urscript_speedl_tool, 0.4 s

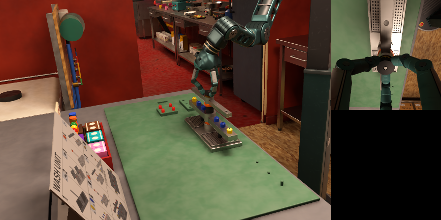R 128 423 1232, 0 100 -1, 98 0 -21, 25, tips 0 -20 150, 17 10 150, -20 11 151. Base. Camera 1487, -3 37 93, 100 9 0

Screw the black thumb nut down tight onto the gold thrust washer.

speedl(in_tool([0.000, 0.000, -0.001, 0.00, 0.00, 0.65]), a=5)
rq_move(238)
set_thumb([0.000, 0.000, 0.000])
set_index([0.000, 0.000, 0.000])
set_middle([0.000, 0.000, 0.000])
set_base([0.000, 0.000, 0.000])
